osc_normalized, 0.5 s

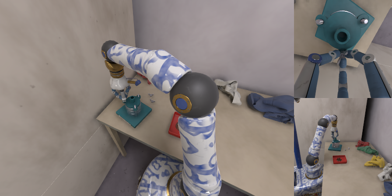R 394 349 128, 1 0 -100, -86 52 0, 10, tips 0 -16 146, 12 6 146, -9 5 146. Base. Camera 19 163 554, 67 10 -73, 15 -99 0

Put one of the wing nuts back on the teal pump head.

[0.001, -0.003, -0.007, -0.013, -0.003, 0.014, 0.81, 0.000, -0.080, 0.037, 0.071, 0.059, 0.040, -0.075, 0.064, 0.047, 0.000, 0.000, 0.000]
